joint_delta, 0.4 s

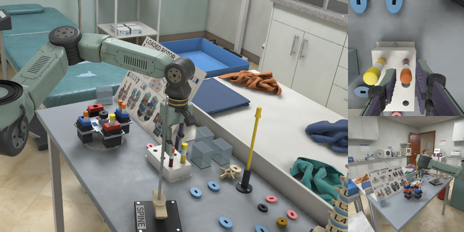R joints -52 107 87 106 73 88 32, 704 -24 116, 0 0 -100, -100 -7 0, 27. Torso joints 618. Base. Camera 165 -917 788, 45 75 -48, 88 -47 8

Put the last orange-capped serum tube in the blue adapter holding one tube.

R499495507504507494498496 B500500500
